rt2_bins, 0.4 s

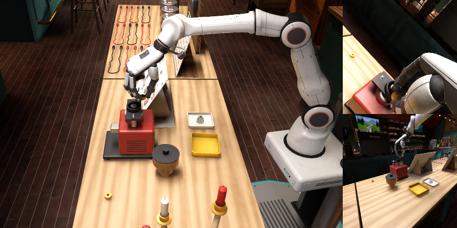R 725 -182 1043, 1 0 -100, 99 10 1, 16, tips 21 44 176, 34 80 178, 9 82 178, -15 60 80, -31 60 72. Base. Camera 884 918 1780, -20 -78 -60, -97 22 4

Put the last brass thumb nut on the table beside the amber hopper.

0 92 194 124 128 127 113 253 128 128 128 128 128 128 128 128 128 128 128 128 128 128 128 128 128 128
